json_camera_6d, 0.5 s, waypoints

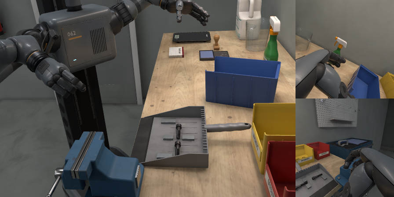R -182 -23 814, 73 60 32, 26 19 -95, 36, tips 17 5 122, 26 72 109, 6 44 75, -13 41 67. L 179 -317 1162, 29 80 -53, -95 17 -27, 96, tips 17 13 122, 29 -106 124, 6 -107 125, -18 -107 121. Camera 541, -8 -88 -48
{"right": {"position": [-0.182, -0.023, 0.814], "rotation": [0.628, -0.778, 0.022, 0.264, 0.187, -0.946], "gripper": 0.036, "thumb": [0.017, 0.005, 0.122], "index": [0.026, 0.072, 0.109], "middle": [0.006, 0.044, 0.075], "ring": [-0.013, 0.041, 0.067]}, "left": {"position": [0.179, -0.317, 1.162], "rotation": [0.127, -0.580, -0.805, -0.948, 0.168, -0.271], "gripper": 0.096, "thumb": [0.017, 0.013, 0.122], "index": [0.029, -0.106, 0.124], "middle": [0.006, -0.107, 0.125], "ring": [-0.018, -0.107, 0.121]}}

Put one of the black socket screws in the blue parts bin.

{"right": {"position": [-0.106, -0.025, 0.813], "rotation": [0.642, -0.639, 0.424, 0.447, -0.137, -0.884], "gripper": 0.016, "thumb": [0.017, 0.022, 0.107], "index": [0.025, 0.067, 0.109], "middle": [0.006, 0.044, 0.075], "ring": [-0.013, 0.041, 0.066]}, "left": {"position": [0.179, -0.317, 1.162], "rotation": [0.127, -0.580, -0.805, -0.948, 0.167, -0.270], "gripper": 0.096, "thumb": [0.017, 0.013, 0.122], "index": [0.029, -0.106, 0.124], "middle": [0.006, -0.107, 0.125], "ring": [-0.018, -0.107, 0.121]}}
